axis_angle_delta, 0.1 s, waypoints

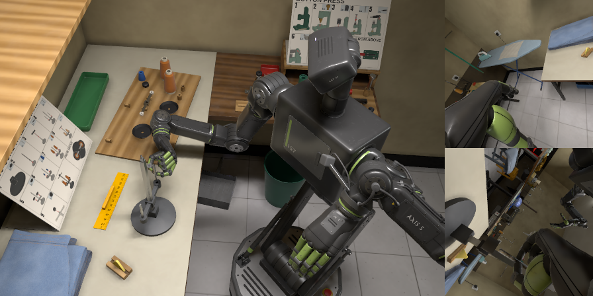R 430 -330 173, 91 40 -10, -41 91 -1, 0, tips 18 36 106, 19 53 108, 6 45 63, -10 43 56, -22 42 51. L 342 257 447, 0 -1 -100, -100 0 0, 96, tips 15 12 123, 21 -106 124, 4 -106 125, -13 -107 122, -28 -104 102. Base. Camera 793 489 1311, -41 -52 -75, -80 60 2

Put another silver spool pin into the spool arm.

right position: 0.1 0.1 -0.7; rotation: -0.36 0.93 0.00 1.4; thumb: 0.0 0.4 -0.2; index: 0.1 -0.5 -0.3; middle: 0.0 0.0 0.0; ring: 0.0 0.0 0.0; little: 0.1 0.0 0.0
left position: 0.0 -0.1 0.0; rotation: 0.83 -0.55 0.08 0.5
base: 0.0 0.0 0.0
